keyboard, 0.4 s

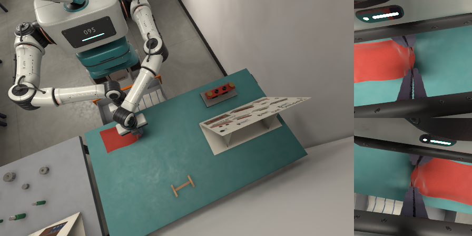R -255 860 325, 9 99 -11, -90 3 -43, 2. L -218 859 246, 1 100 5, 90 -3 44, 5. Base. Camera 1758, -2 94 35, 100 2 0

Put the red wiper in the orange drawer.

R> a12 r28 s6 k1 j1 L> a12 r28 s5 k1 j1 x1
